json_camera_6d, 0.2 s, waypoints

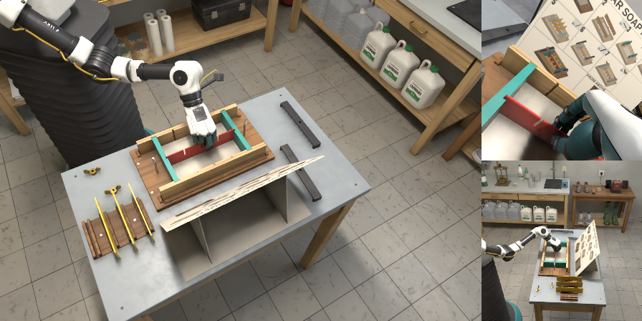R -106 -58 1117, -4 61 80, 48 71 -52, 2, tips 15 36 124, 24 52 126, 6 53 125, -10 42 56, -22 42 51. Base. Camera 970, 4 -56 -83
{"arm": {"position": [-0.106, -0.058, 1.117], "rotation": [0.878, -0.359, 0.317, 0.477, 0.710, -0.517], "gripper": 0.002, "thumb": [0.015, 0.036, 0.124], "index": [0.024, 0.052, 0.126], "middle": [0.006, 0.053, 0.125], "ring": [-0.010, 0.042, 0.056], "little": [-0.022, 0.042, 0.051]}, "base": [0.000, 0.000, 0.000]}

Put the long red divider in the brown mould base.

{"arm": {"position": [-0.107, -0.058, 1.119], "rotation": [0.878, -0.363, 0.311, 0.477, 0.711, -0.517], "gripper": 0.022, "thumb": [0.015, 0.029, 0.124], "index": [0.024, 0.064, 0.126], "middle": [0.006, 0.065, 0.125], "ring": [-0.010, 0.041, 0.062], "little": [-0.022, 0.040, 0.054]}, "base": [0.000, 0.000, 0.001]}
